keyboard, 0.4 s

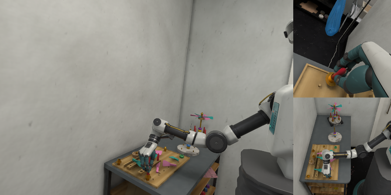R 53 478 846, 7 99 -14, -66 -6 -75, 2, tips 16 38 124, 25 56 126, 6 54 125, -10 43 56, -22 42 51. Base. Camera 545, 1 12 99, 100 -9 0

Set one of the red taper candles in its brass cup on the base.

> d4 r21 w10 e5 x2 thumb 0 -3 2 index 0 1 0 middle 0 1 1
